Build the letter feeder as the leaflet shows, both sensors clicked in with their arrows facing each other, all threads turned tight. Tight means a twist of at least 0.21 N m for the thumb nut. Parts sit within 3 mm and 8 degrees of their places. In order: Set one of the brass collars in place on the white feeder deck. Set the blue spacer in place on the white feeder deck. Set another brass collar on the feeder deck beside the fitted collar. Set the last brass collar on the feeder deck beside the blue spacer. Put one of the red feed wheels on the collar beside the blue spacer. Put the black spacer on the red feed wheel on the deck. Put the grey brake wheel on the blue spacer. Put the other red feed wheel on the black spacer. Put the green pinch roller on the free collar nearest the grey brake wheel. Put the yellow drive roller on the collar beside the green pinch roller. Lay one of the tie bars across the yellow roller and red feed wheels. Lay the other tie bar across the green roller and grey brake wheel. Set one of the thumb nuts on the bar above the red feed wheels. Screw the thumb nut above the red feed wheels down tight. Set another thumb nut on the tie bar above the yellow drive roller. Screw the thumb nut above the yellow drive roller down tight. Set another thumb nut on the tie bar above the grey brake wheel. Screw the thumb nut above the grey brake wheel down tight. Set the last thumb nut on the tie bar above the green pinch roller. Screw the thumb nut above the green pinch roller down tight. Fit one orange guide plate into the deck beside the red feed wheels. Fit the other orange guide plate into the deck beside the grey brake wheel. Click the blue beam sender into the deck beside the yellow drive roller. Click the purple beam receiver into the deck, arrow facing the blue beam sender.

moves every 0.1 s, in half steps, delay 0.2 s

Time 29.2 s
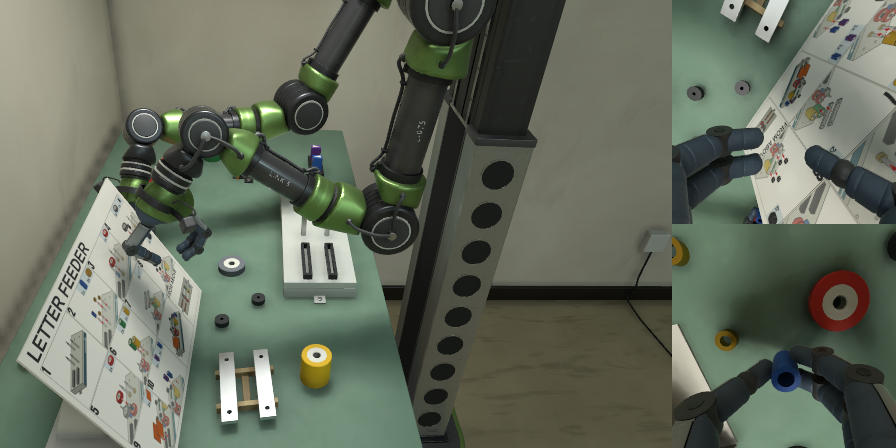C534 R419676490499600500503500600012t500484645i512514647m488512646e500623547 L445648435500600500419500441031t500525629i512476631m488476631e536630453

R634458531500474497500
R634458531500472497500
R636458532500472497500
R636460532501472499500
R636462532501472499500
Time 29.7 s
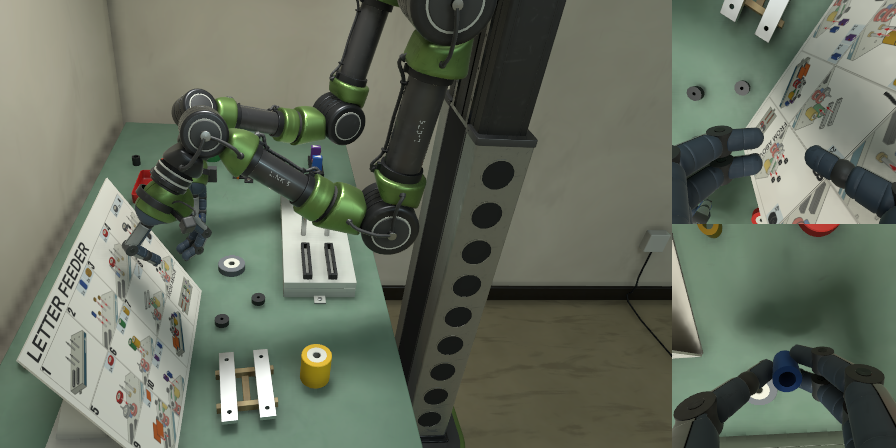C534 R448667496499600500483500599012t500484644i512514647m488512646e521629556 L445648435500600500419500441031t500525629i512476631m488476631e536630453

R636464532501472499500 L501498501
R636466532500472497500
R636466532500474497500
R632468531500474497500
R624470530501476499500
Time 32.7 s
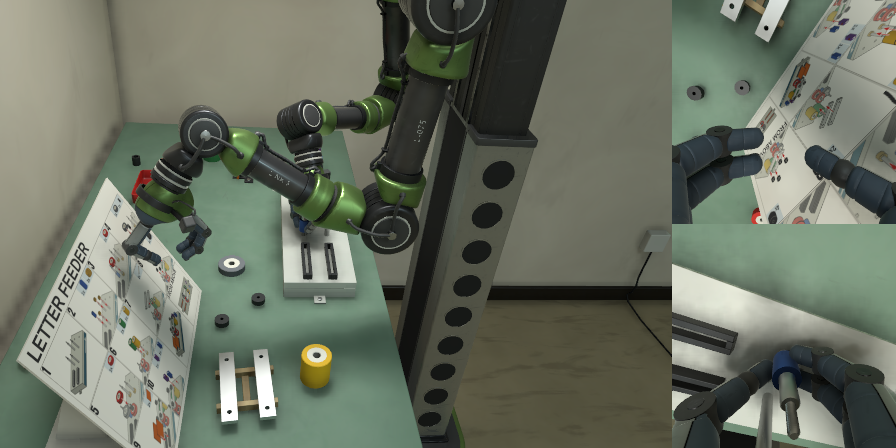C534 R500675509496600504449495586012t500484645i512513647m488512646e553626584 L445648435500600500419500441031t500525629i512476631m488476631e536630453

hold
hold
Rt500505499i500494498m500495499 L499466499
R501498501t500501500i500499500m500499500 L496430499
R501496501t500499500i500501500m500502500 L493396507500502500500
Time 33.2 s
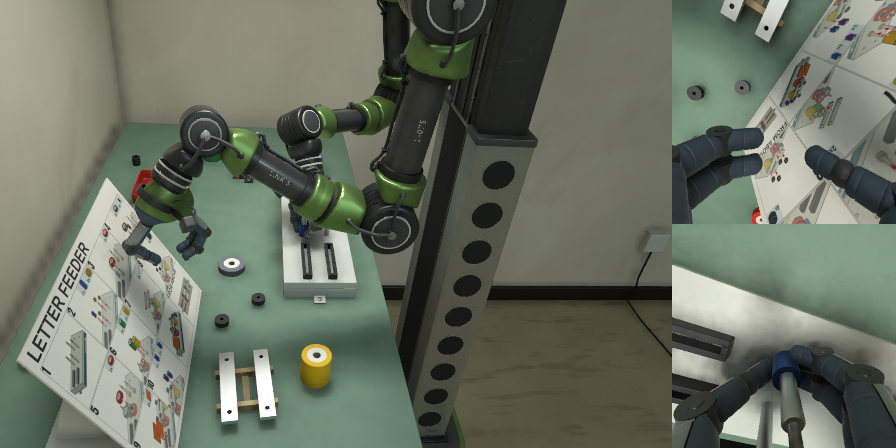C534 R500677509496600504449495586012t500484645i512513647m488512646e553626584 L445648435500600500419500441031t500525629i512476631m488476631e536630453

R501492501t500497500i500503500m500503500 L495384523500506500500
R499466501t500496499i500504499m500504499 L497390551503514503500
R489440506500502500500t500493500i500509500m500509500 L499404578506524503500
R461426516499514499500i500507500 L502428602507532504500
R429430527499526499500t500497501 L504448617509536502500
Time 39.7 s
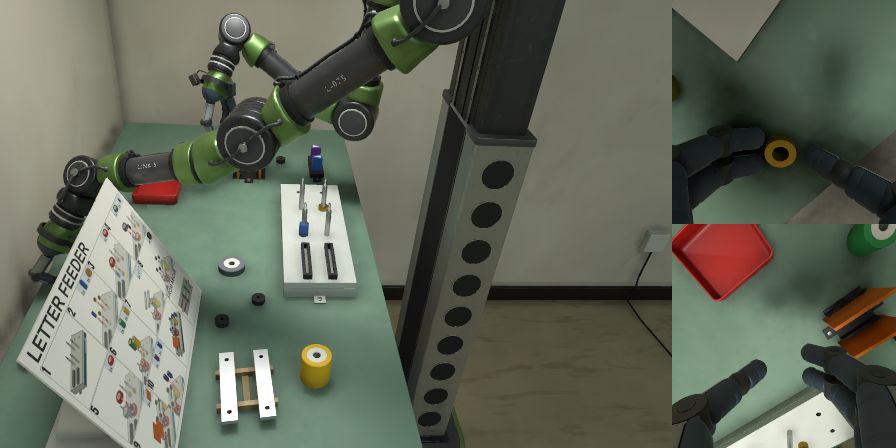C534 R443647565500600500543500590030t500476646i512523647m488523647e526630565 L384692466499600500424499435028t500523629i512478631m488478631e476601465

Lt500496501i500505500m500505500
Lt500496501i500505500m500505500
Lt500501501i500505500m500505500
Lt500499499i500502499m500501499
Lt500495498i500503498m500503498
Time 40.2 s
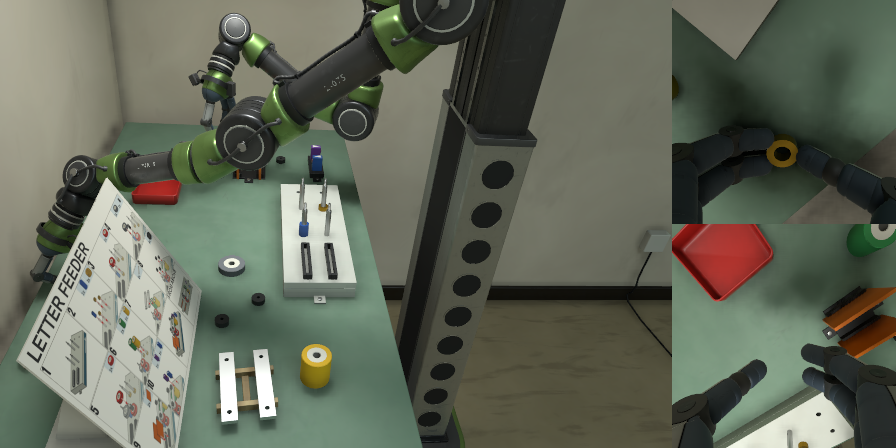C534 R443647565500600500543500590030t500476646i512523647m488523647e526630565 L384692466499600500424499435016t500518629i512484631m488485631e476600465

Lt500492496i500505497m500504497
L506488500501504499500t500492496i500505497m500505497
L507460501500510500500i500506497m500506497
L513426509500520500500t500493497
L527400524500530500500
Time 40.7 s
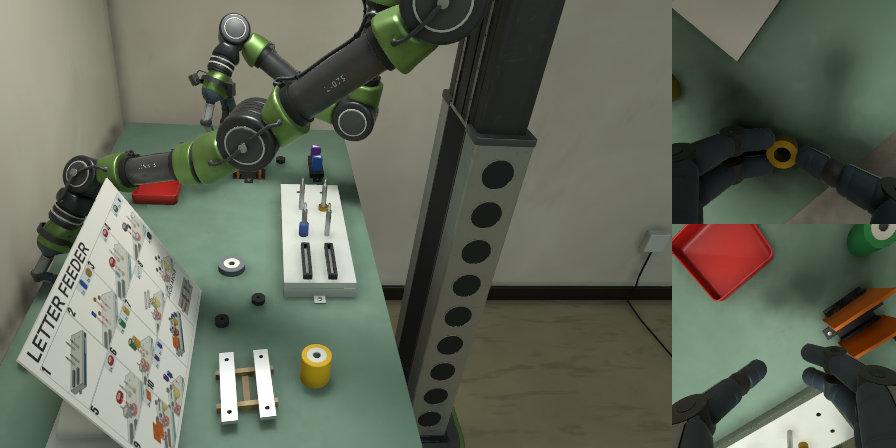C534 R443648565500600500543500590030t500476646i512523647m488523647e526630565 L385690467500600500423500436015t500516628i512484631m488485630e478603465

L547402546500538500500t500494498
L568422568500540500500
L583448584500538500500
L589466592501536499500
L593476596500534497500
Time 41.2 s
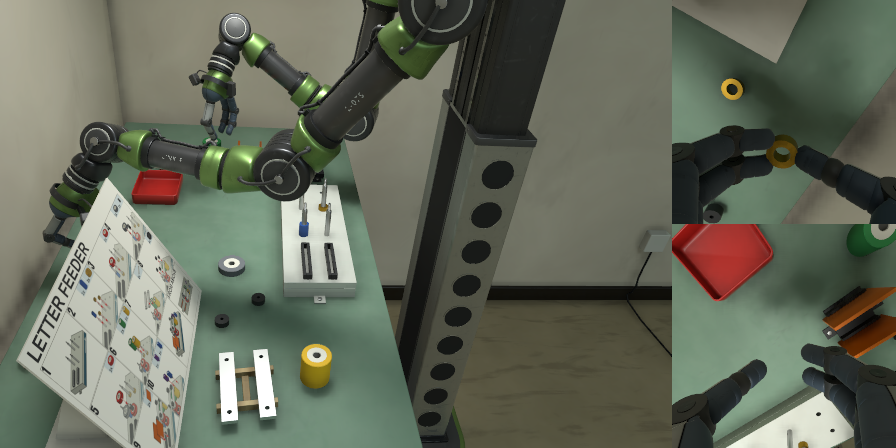C534 R443647565500600500543500590030t500476646i512523647m488523647e526630565 L394673477499600500410499457015t500516628i512484631m488485631e495616465

L595482598500534497500
L596484596501534499500
L599484593501534499500
L600482589501534499500
L604482585500534500500
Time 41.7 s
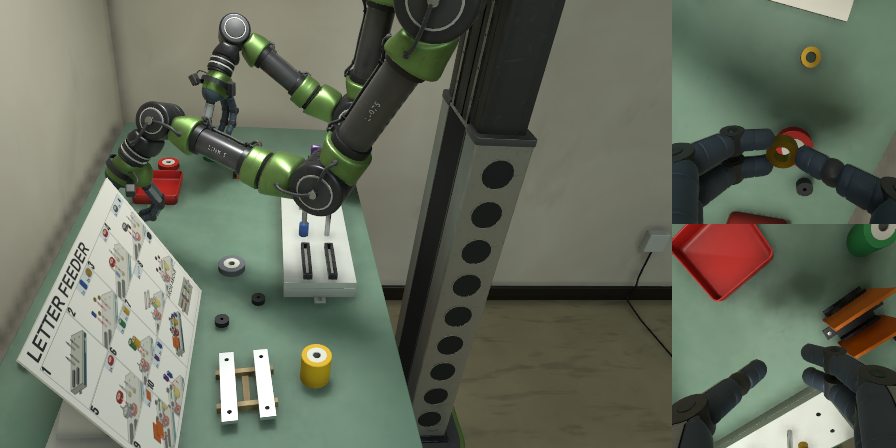C534 R443647565500600500543500590030t500476646i512523647m488523647e526630565 L415668498500600500402500482015t500516628i512484631m488485631e511623467

L608482580501534499500
L612482576500536497500
L613482569500538497500i500507496
L618484564498540496500
L621484557500542494500
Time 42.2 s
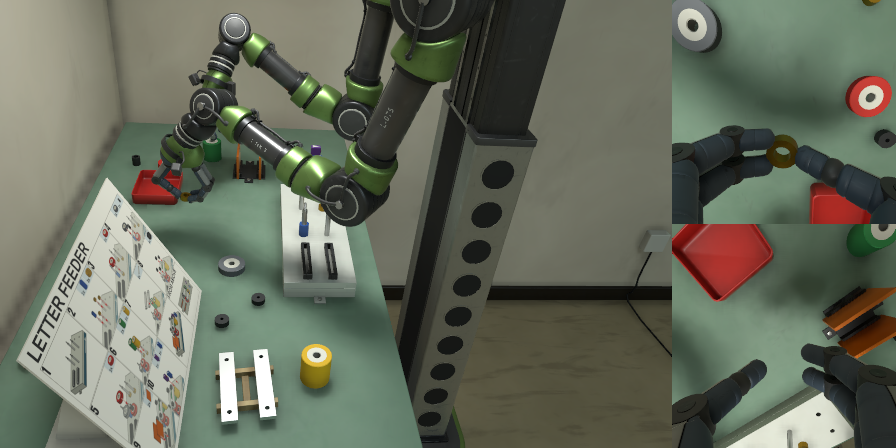C534 R443647565500600500543500590030t500476646i512523647m488523647e526630565 L438665515500600499400500508015t500516628i512484631m488485631e525627466

L623484553498542493500
L625482547498542493500
L628482544498542493500
L628484541500542494500
L629484540498542493500
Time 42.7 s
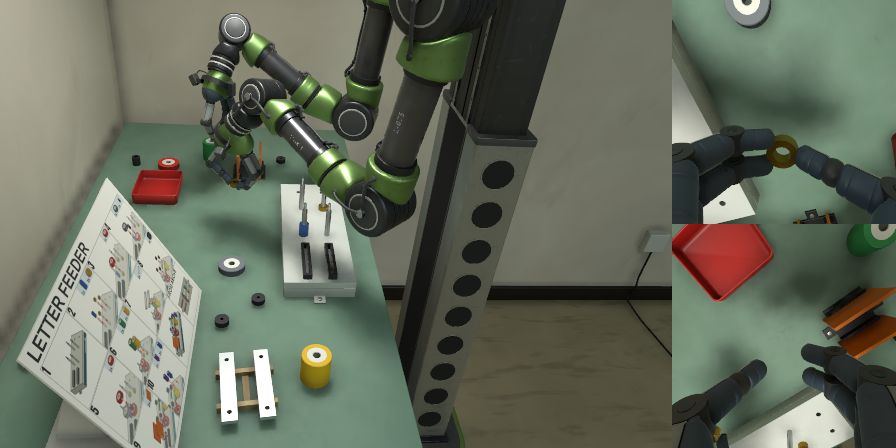C534 R443647565500600500543500590030t500476646i512523647m488523647e526630565 L461662526503600497407503535015t500516628i512484631m488485631e534629463

L628484538498542493500
L622484538498540493500
L605486531500534494500
L580490525500526494500
L552494515500516497500
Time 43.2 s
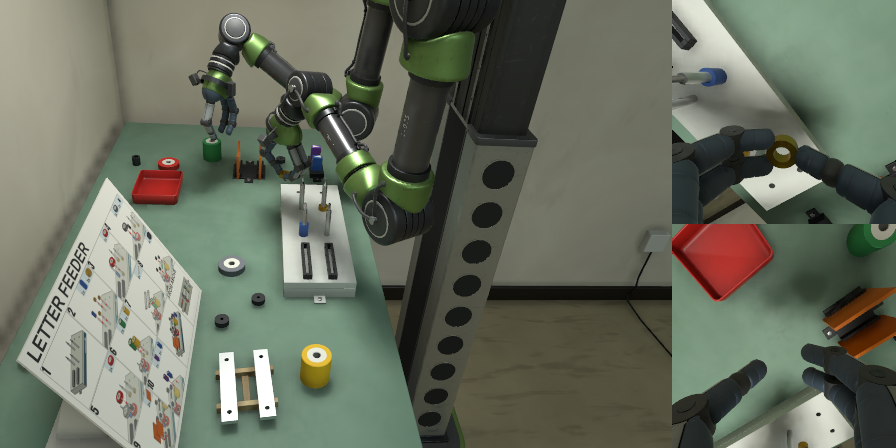C534 R443647565500600500543500590030t500476646i512523647m488523647e526630565 L488658534505600494422507562015t500516628i512484631m488485631e541630457

L526496507500508497500
L511498502
hold
Lt500495498m500507496
hold
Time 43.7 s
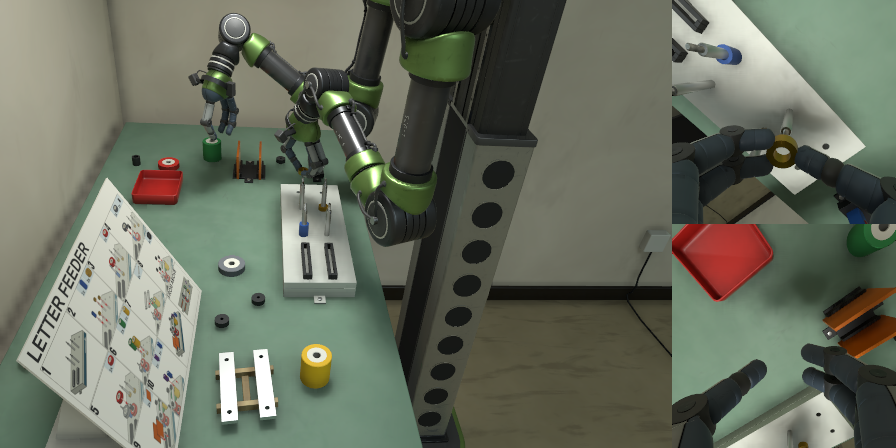C534 R443648565500600500543500590030t500476646i512523647m488523647e526630565 L497657537506600494429509569015t500516628i512484631m488485631e543630456

L501500499
L501510499
L501522499499500499500
L501534499
L501542499
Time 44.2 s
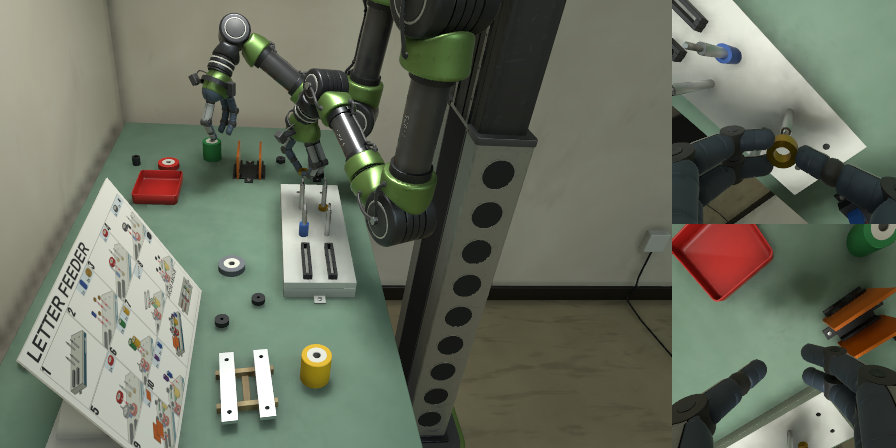C534 R443647565500600500543500590030t500476646i512523647m488523647e526630565 L497658537507600494429509569015t500517628i512484631m488485631e543630456

L503550500
L503558500
L503570500
L501580499
L501574499
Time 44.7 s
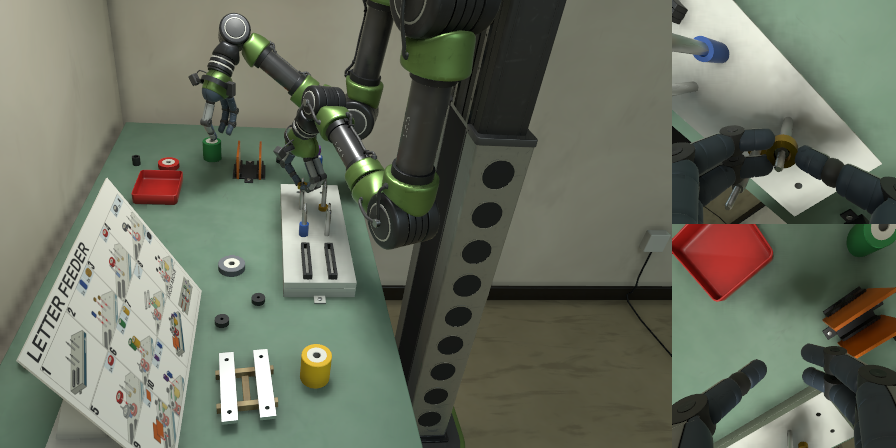C534 R443647565500600500543500590030t500476646i512523647m488523647e526630565 L497669537507599493429510569015t500517628i512484631m488485631e544630454

L501558499
L501534499t500495499i500508495
hold
hold
hold
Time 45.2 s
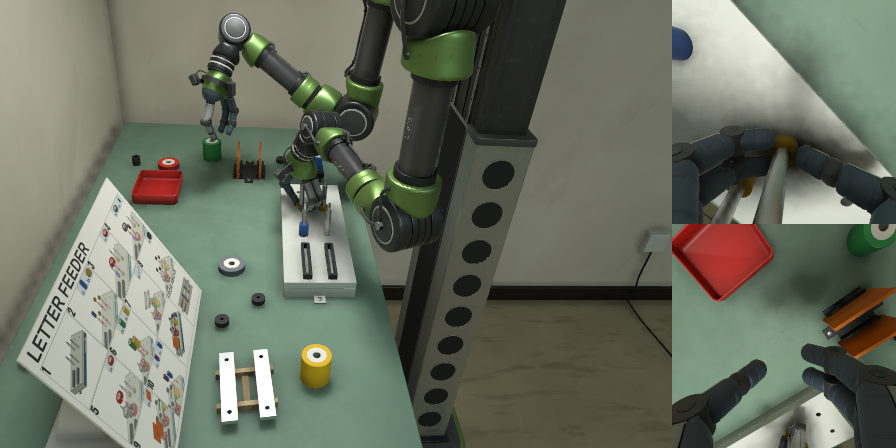C534 R443647565500600500543500590030t500476646i512523647m488523647e526630565 L497681537507599493429510569015t500517628i512485631m488485630e545630452

Rt500499500 L503500500499500501500
Rt500492502i500507502m500507502
Rt500476504i500523504m500523504
Rt500461503i500540502m500538503
Rt500461499i500541498m500539499
Rt500471496i500531496m500531496
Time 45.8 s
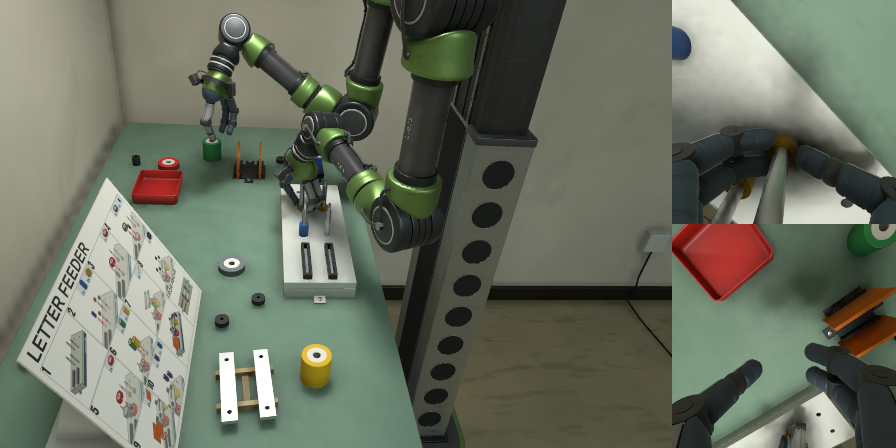C534 R443648565500600500543500590046t500468648i512531649m488530649e526630565 L497681537506600493429510569015t500517628i512484631m488485630e545630452

Rt500484496i500516496
hold
hold
Rt500503499i500497499m500497499 Lt500496498i500506496m500505497
Rt500512500i500488500m500489500 L501498499t500499500i500502499m500502499
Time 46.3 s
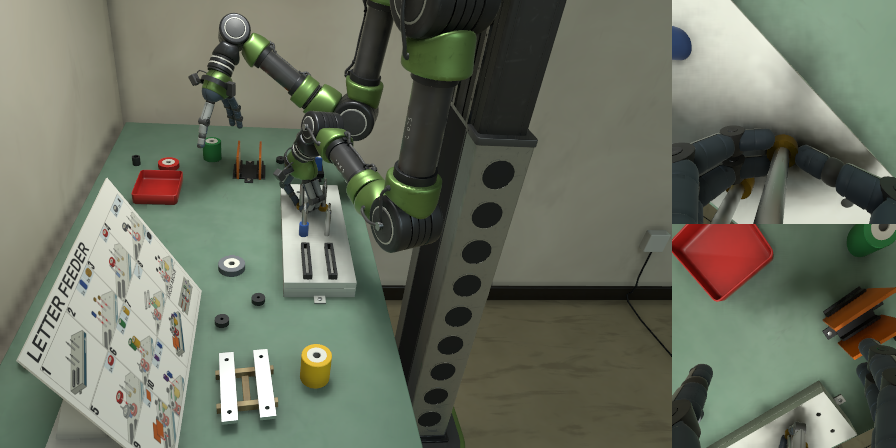C534 R443647565500600500543500590126t500425646i512574647m488573647e526630565 L497681537506600493429510569015t500517629i512485631m488485630e545630452

Lt500501500i500499500m500499500
Rt500511500i500489500m500490500 L501492499500498500500t500502500i500498500m500498500
Rt500510499i500489499m500490499 L501468499500492500500t500503500i500496500m500496500
Rt500511499i500489499m500490499 L501440496501482501500t500504500i500495500m500495500
Rt500511500i500489500m500490500 L499414480502470504500t500506500i500493500m500493500
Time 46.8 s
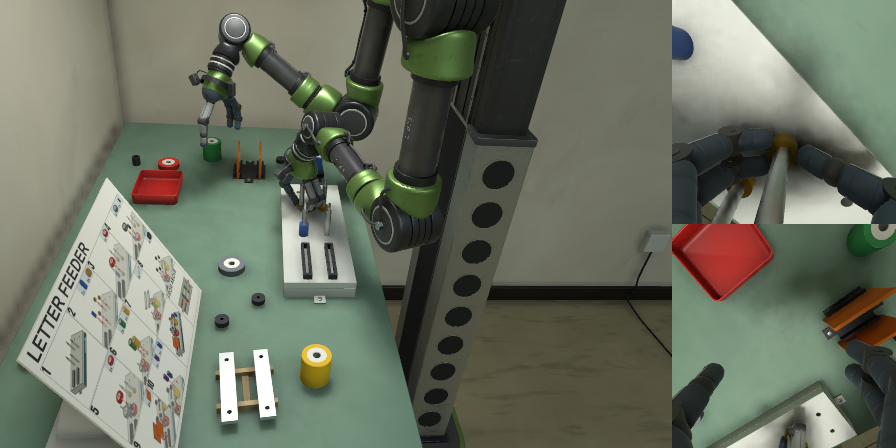C534 R443648565500600500543500590101t500440646i512558647m488559647e526630565 L497680537507599493428510568019t500519629i512482631m488483631e545630452

R500500494t500512498i500487497m500489499 L494404459503462506500i500495500
R493506472500502500500t500513494i500487493m500488496 L487414428503456506500
R482514443t500512489i500487488m500488492 L481432402503456506500
R469522412500504500500t500513486i500488487m500486485 L476454384500456506500t500500501
R461528391500506500500t500511490i500489491m500489488 L475470374500458506500
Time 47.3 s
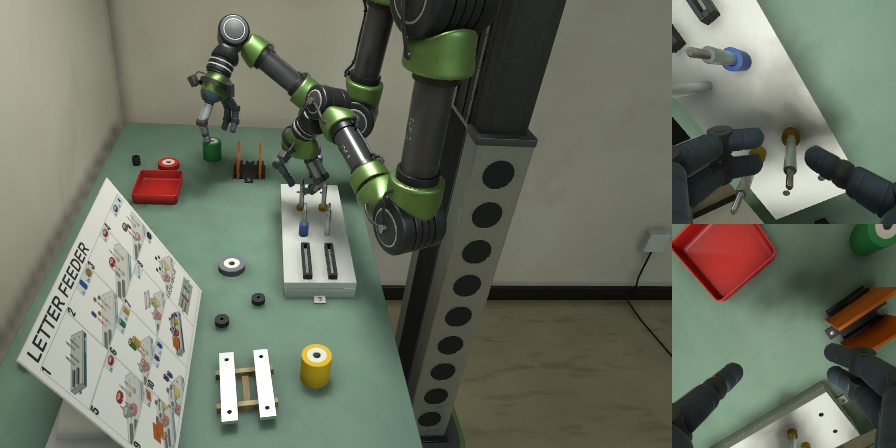C534 R441649561500600500544500590063t500460640i512538640m488541643e526630565 L494662527505600497412506547032t500525629i512476631m488476631e547630447

R458534380t500511494i500491495m500490492 L474478368500458506500
R458538377500506503500t500503498i500498498m500497497 L474480368500460506500
R458540377500506503500t500504499i500497499m500497499 L474480368500460506500
R458542377499506501500t500502499m500498499 L476480369500460506500
R458544377499506501500t500505498i500496499m500496499 L476482375500458506500
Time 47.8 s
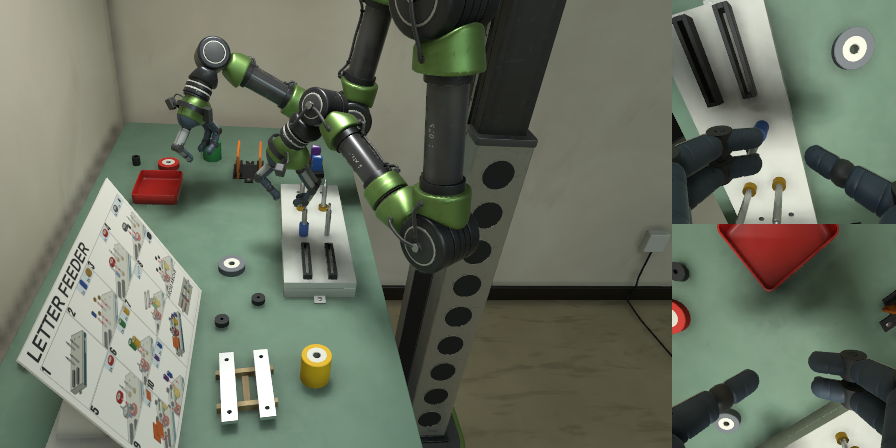C534 R432656536500600501548499588039t500472630i512527630m488528631e521629562 L488657499502600500402502517032t500525630i512476631m488476631e560627436

R456546379499506501500t500501500i500499500m500499500 L476482381500456503500
R456548379499506501500t500504498i500497499m500497499 L476484384499454501500
R458550380499506501500t500499501i500500501m500499501 L477482386497454500500
R458552383499506501500 L477484386497454500500
R458554383499506501500i500501501 L477482389497454500500
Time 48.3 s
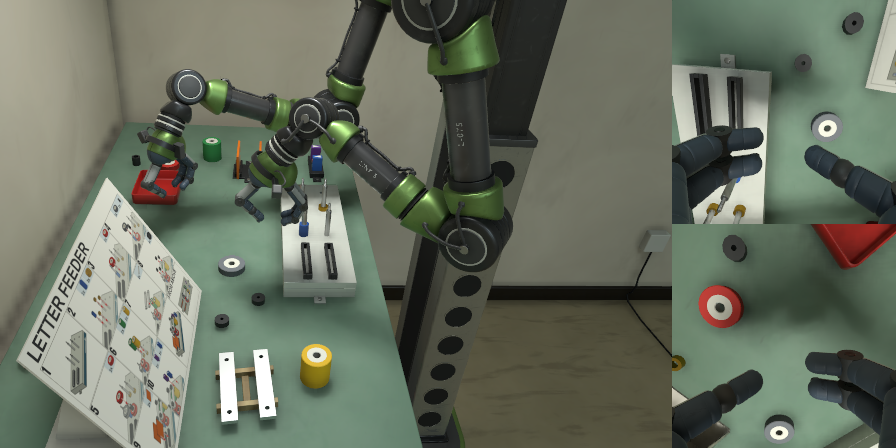C534 R422666510501600501551499586031t500476628i512524630m488525630e510627555 L483653473500600501401501485032t500525630i512476631m488476631e573624439

R458556383 L477484389497454500500
R459558384497506503500 L477484389497454500500
R460558390 L477484392499454501500
R463556398499506501500 L480484398497458500500
R471544419 L485488419497466500500
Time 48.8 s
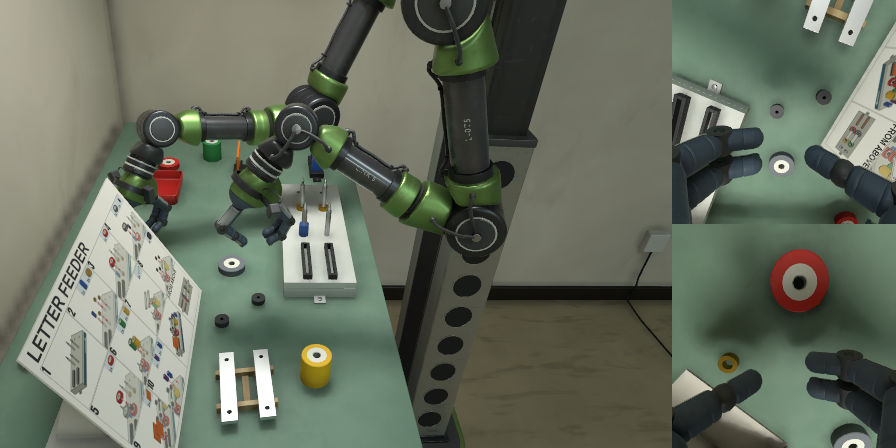C534 R413679485501600501555499584033t500474630i512525631m488525631e497620543 L477649449500600501412501452032t500525630i512476631m488476631e572626451

R480530441 L488492443497476500500
R490516469 L494496471
L498496487
hold
hold
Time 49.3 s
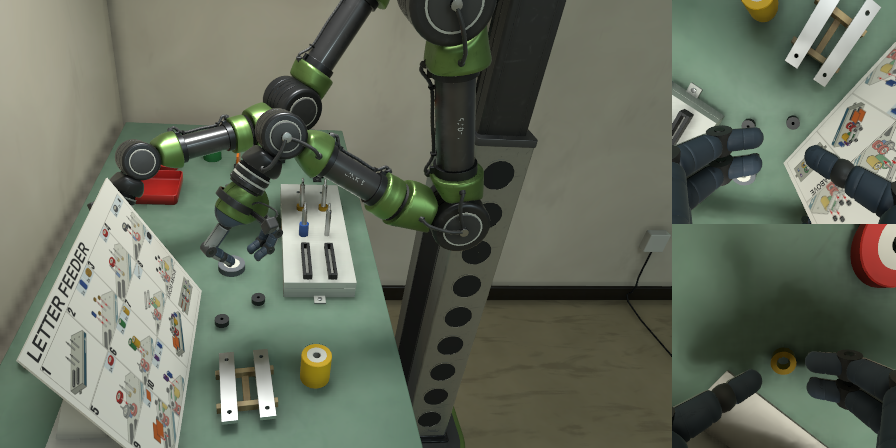C534 R408686473501600501556499583033t500474630i512525631m488525631e489614534 L475648437500600500421501438032t500525630i512476631m488476631e567627456

R501500501
hold
hold
hold
L503498503
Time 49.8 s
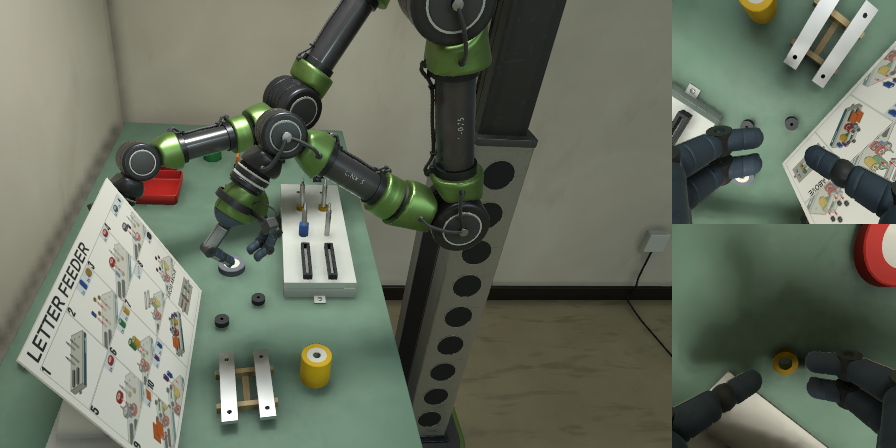C534 R408686473501600500556499583033t500474630i512525631m488525631e489613534 L475647437500600500421500438032t500525630i512476631m488476631e567627456

R502498504 L503498506
hold
R500498503 L502500504
hold
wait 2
R503514503
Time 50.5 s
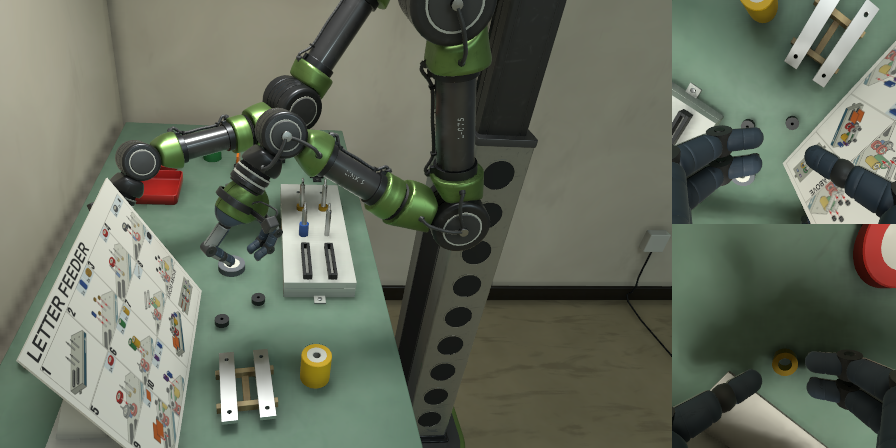C534 R408686473501600500556499583033t500474630i512525631m488525631e489613534 L475648438500600500421500438032t500525630i512476631m488476631e567627456

R504528501
R504536501499502501500
R504532501
hold
R501508501
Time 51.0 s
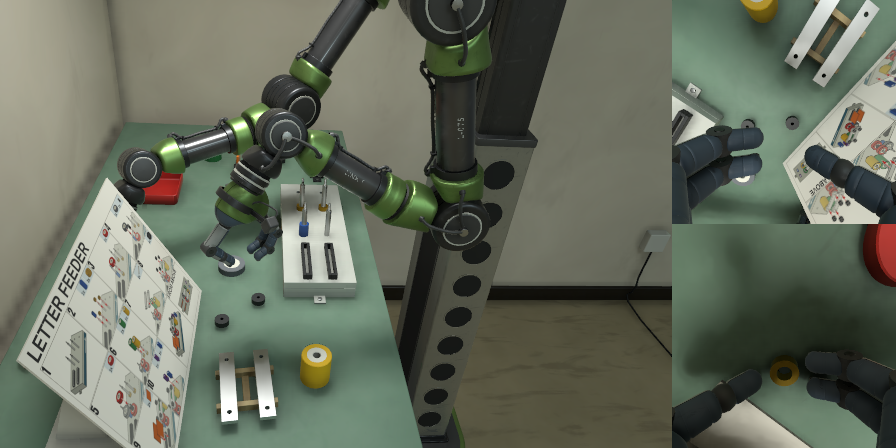C534 R408691473500600500557500582033t500474630i512525631m488525631e488613534 L475648438500600500421500438032t500525630i512476631m488476631e567627456

R503504503
Rt500498501
hold
Rm500501499
Rt500504501i500495500m500495500
hold
Ri500495500m500495500
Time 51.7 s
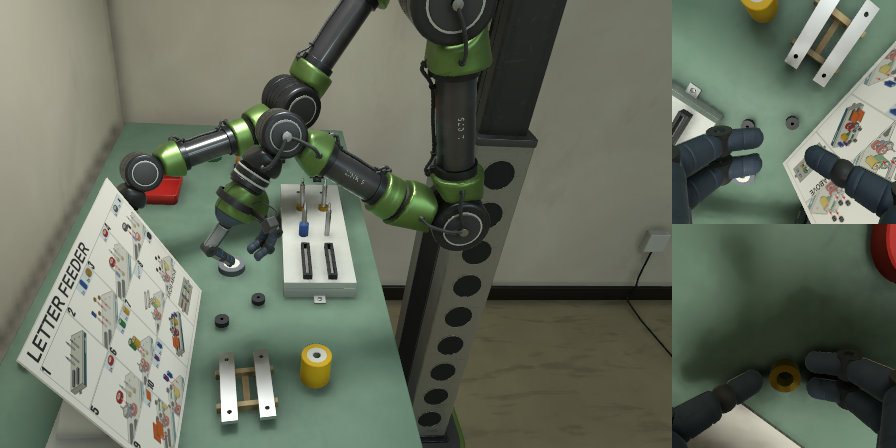C534 R408692473500600499557501582033t500475629i512525631m488525631e488613534 L475648438500600500421500438032t500525630i512476631m488476631e567627456

Rt500505501i500495500m500495500 L501498501
Ri500495500m500495500
Rt500505500i500495500m500495500
Rt500505500i500495500m500495500
Rt500500501i500499500m500499500
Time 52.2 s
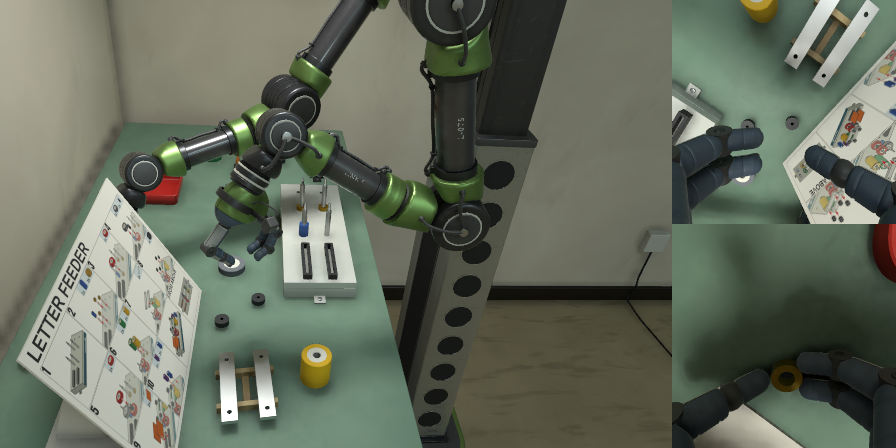C534 R408692473499600499557501582019t500481629i512517631m488517631e488613534 L475648438500600500421500438032t500525630i512476631m488476631e567627456

Rt500502498i500498498m500498498
Rt500506497i500496497m500495497
Rt500508495i500494496m500494496
Ri500494497m500494497
R512492508501496499500t500507497
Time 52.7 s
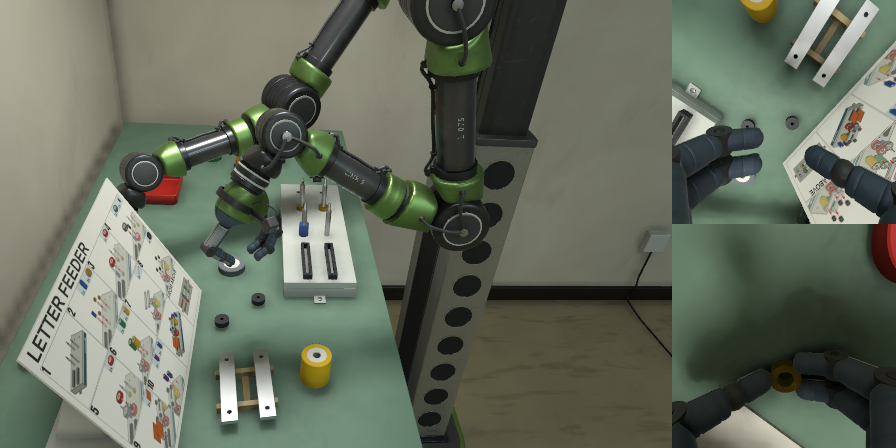C534 R408692473500600499557501582016t500483628i512515630m488516630e488613534 L475648438500600500421500438032t500525630i512476631m488476631e567627456

R522472517500490500500
R543454534500482500500
R569446552500472500500
R589448568500462500500
R598450576500458500500
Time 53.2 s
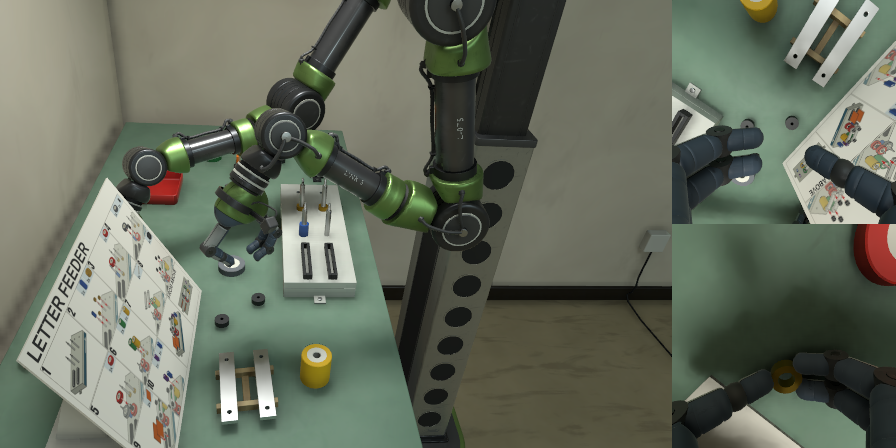C534 R413687476500600500551500586015t500484628i512516630m488516630e496619539 L475648437500600500421500438032t500525630i512476631m488476631e567627456

R603452578501456499500
R601452576501456499500
R604454573501456499500
R606454570501456499500
R612454564501456499500
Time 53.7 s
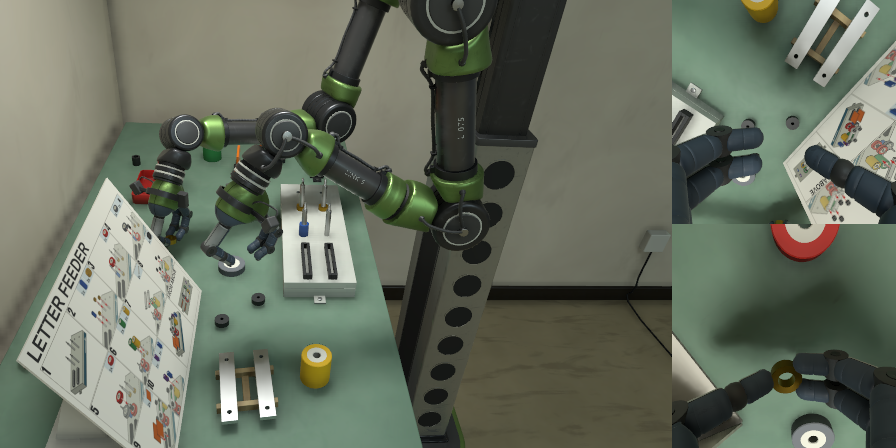C534 R431678490499600500526500597015t500484628i512516630m488516630e511627551 L475647438500600500421500438032t500525630i512476631m488476631e567627456

R616456557501454499500
R618458549501454499500
R619460541504454498500
R622462536506454500500
R626464528506454500500
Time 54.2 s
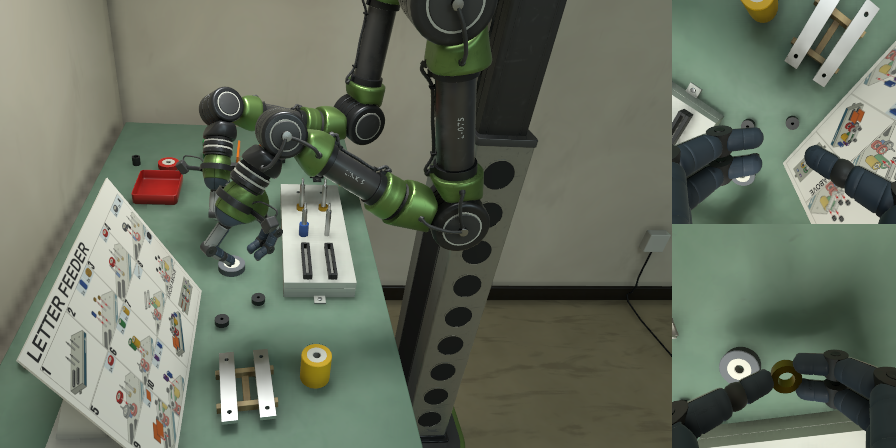C534 R457667504498600500490500599015t500484628i512516630m488516630e532630563 L475647438500600500421500438032t500525630i512476631m488476631e567627456

R627466521506454500500
R631468514506454500500t500505498m500493497
R632468510507454501500
R633470508507454501500
R630472506506454500500
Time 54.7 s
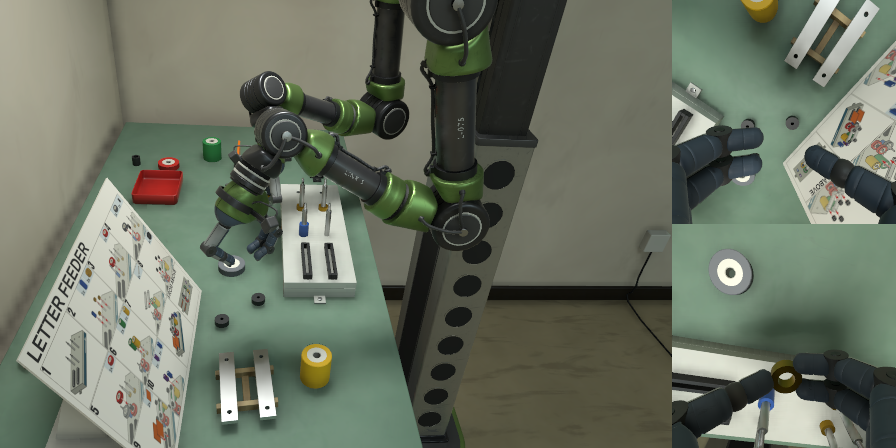C534 R481661509497600503460496592015t500484628i512516630m488516630e544629571 L475647438500600500421500438032t500525630i512476631m488476631e567627456

R628472506506456500500
R606484505504464498500
R572506504503476500500
R538518503501488499500
R516516501
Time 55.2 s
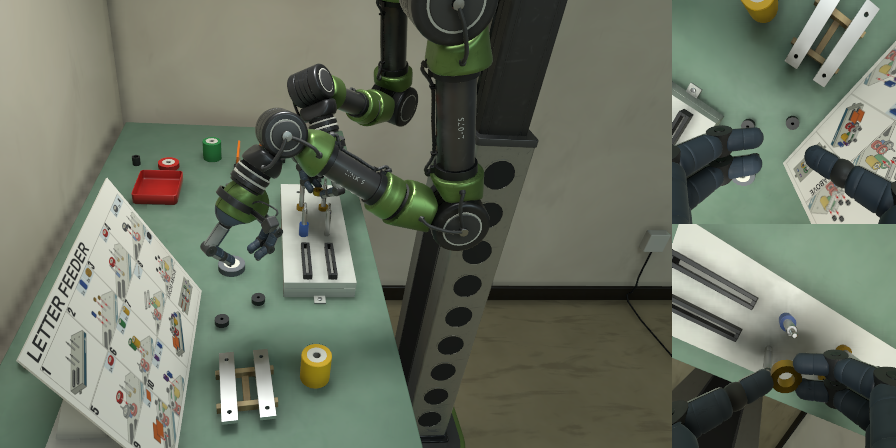C534 R510655510493600506432491572015t500484628i512515630m488516631e550626586 L475647438500600500421500438032t500525630i512476631m488476631e567627456

hold
R503502500
hold
hold
hold
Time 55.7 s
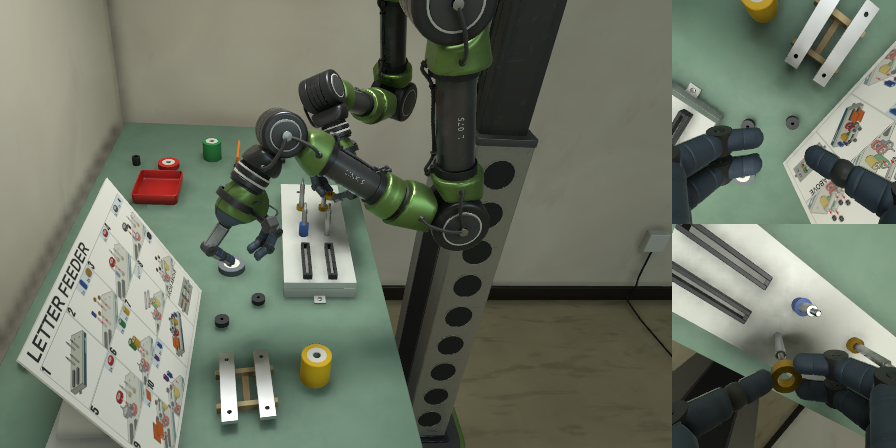C534 R513657511494600506429491570015t500484628i512515630m488516631e550626588 L475647438500600500421500438032t500525630i512476631m488476631e567627456

hold
hold
R501500499
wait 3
R501510499501500499500
R500520497503500497500
R500532497
R500540500
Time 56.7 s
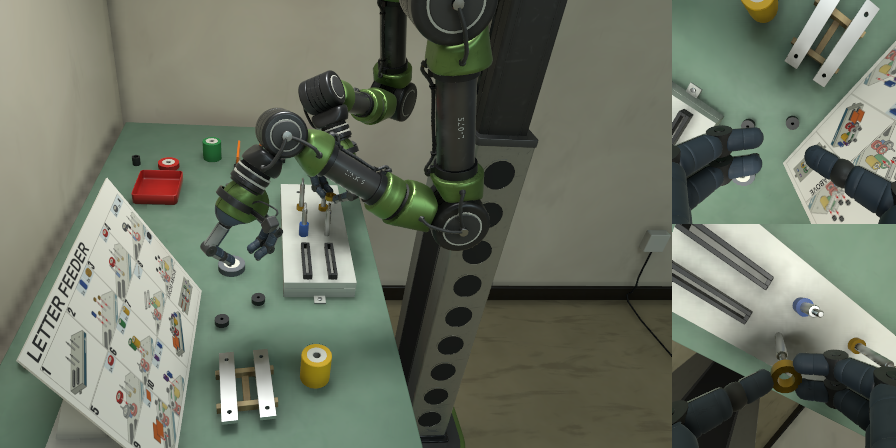C534 R513658510494600507429491570015t500484628i512515630m488516631e550626588 L475647438500600500421500438032t500525630i512476631m488476631e567627456

R501550501t500505499m500493496
R501558501
R501572501
R500580500
R500576500
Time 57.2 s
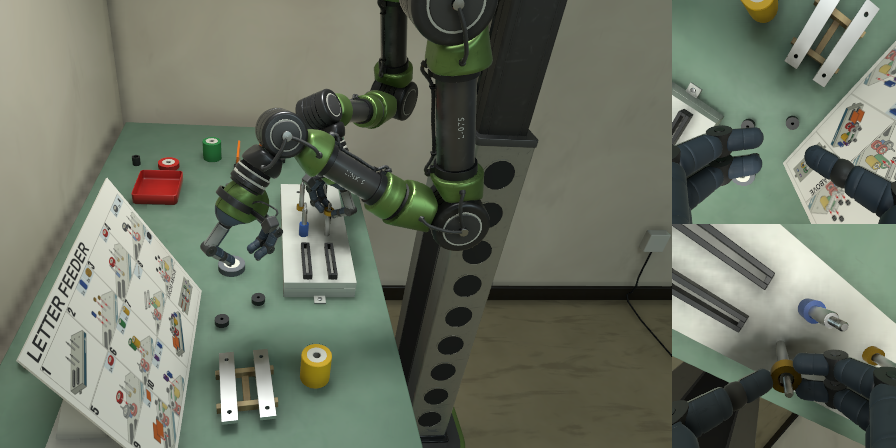C534 R513670510495600508429491570015t500483629i512515630m488516631e551625589 L475647438500600500421500438032t500525630i512476631m488476631e567627456

R503558500
R503534500
R501516501
hold
hold
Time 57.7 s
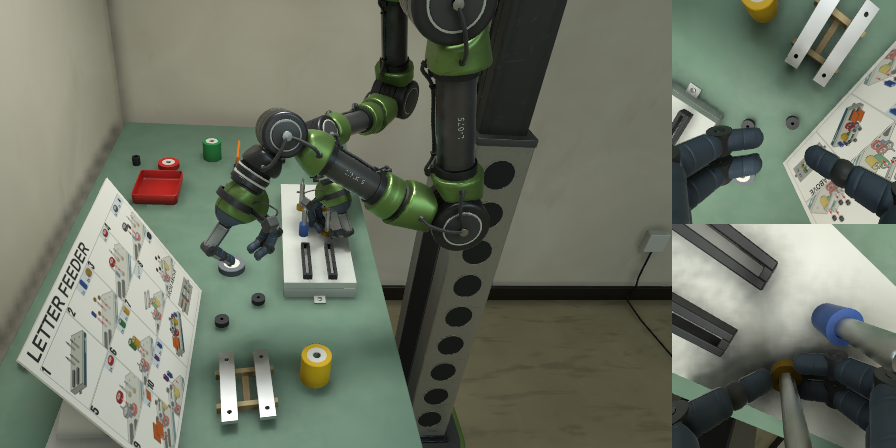C534 R513681510495600508429491570015t500483629i512515630m488516631e551625590 L475647438500600500421500438032t500525630i512476631m488476631e567627456

hold
R500500500t500503499i500497498m500496498
Rt500500501i500499500m500499500
R500498500t500498500i500501500m500501500
R500494500t500497500i500503500m500503500
R500474500t500496500i500504500m500504500
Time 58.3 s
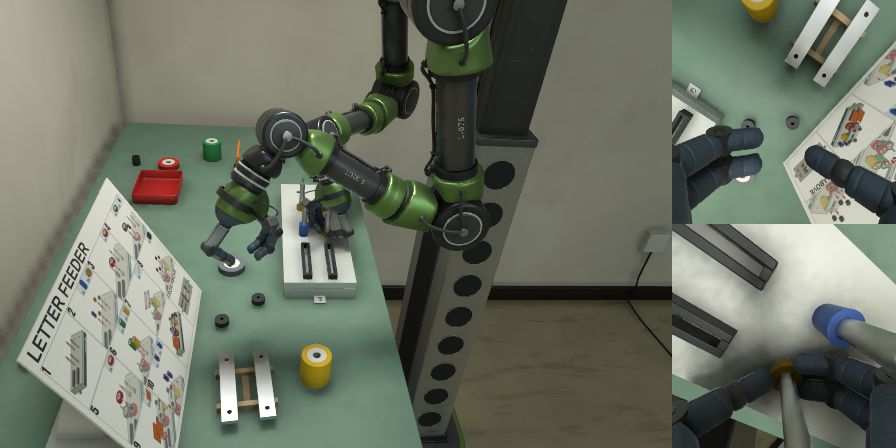C534 R513681510495600507429492570016t500483629i512516630m488516631e551625590 L475647438500600500421500438032t500525630i512476631m488476631e567627456

R499452499t500493500i500507500m500507500
R487424499499500499500
R473408500494500497500
R452404499490500493500
R435412497488500492500
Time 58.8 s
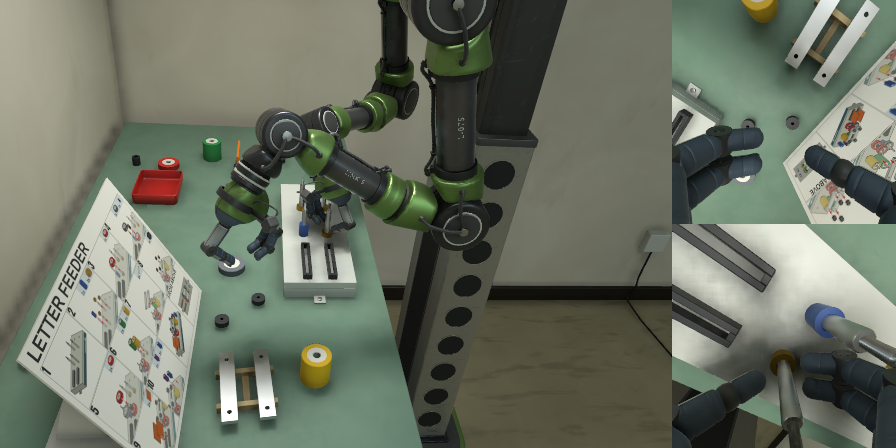C534 R512674510495600507429492570029t500476629i512522631m488522631e551625589 L475647438500600500421500438032t500525630i512476631m488476631e567627456

R419432497491500492500
R415454495
R433486496
R459510498
R483518501501500501500
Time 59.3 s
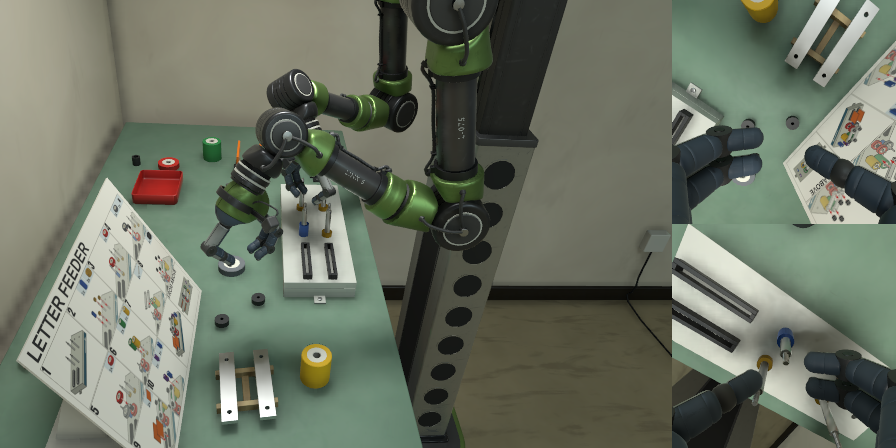C534 R497657509500600500429501570032t500475629i512524631m488524631e546629573 L475647438500600500421500438032t500525630i512476631m488476631e567627456

hold
hold
hold
hold
Rt500500501
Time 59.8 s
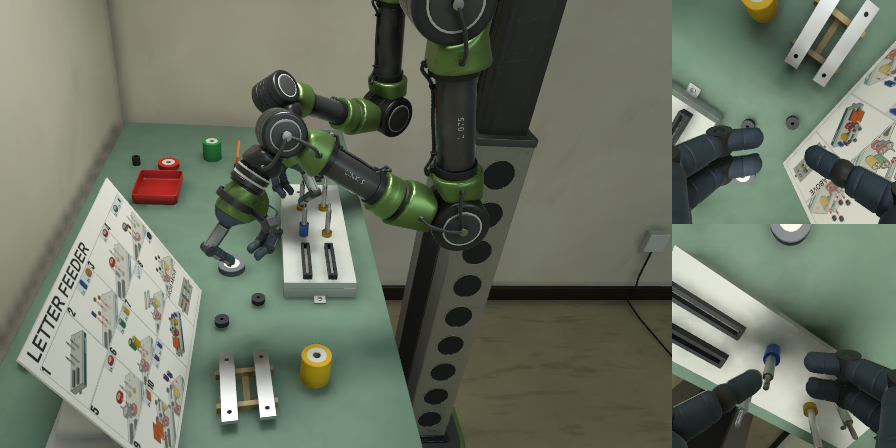C534 R493659509500600500429500570032t500475629i512524631m488524631e545629572 L475647438500600500421500438032t500525630i512476631m488476631e567627456

Rt500494507i500506506m500506506
Rt500478515i500521514m500521514
Rt500461516i500539516m500538516
Rt500461510i500542509m500542509
hold
Rt500485499i500515499m500515499
